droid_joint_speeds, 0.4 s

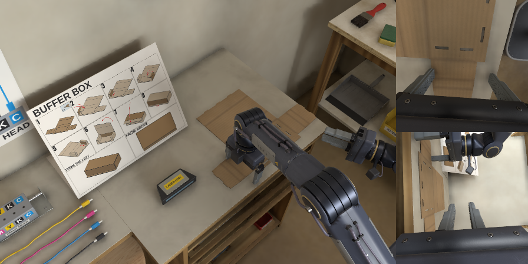R joints -13 33 -9 138 -19 -74 78, 499 -79 127, 91 42 0, -1 1 100, 26. L joints -12 56 -5 56 -17 71 105, 624 133 16, 0 0 -100, -100 0 0, 108. Torso joints 412. Base. Camera 212 695 1096, 45 -40 -80, -66 -75 2

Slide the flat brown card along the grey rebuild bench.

[0.00, 0.00, 0.00, 0.00, 0.00, 0.00, 0.00, 0.76, 0.01, 0.10, 0.00, -0.21, 0.02, 0.11, -0.01, 0.02, 0.000, 0.000, 0.000, 0.000]
